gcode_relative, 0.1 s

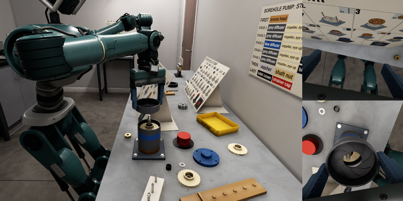R 426 -255 212, 0 0 -100, -90 -43 0, 87. L 405 102 280, 0 0 -100, 0 -100 0, 110. Base. Camera 433 -847 457, 1 93 -37, 100 0 1

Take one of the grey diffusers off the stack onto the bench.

T1 G91 G1 X-8.0 Y-18.2 Z-10.1 A-0.2 B0.2 C3.0 S83.0
